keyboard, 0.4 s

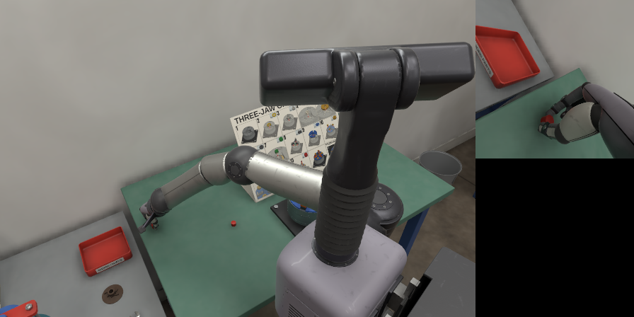R -321 857 709, 0 100 0, -71 0 70, 4, tips 12 26 105, 13 49 106, 5 37 62, -8 34 55. Base. Camera 1721, -3 64 77, 100 5 0

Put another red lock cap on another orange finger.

> r4 x4 thumb 0 6 -2 index 1 -4 -2 middle 0 0 -5 ring 0 0 -3
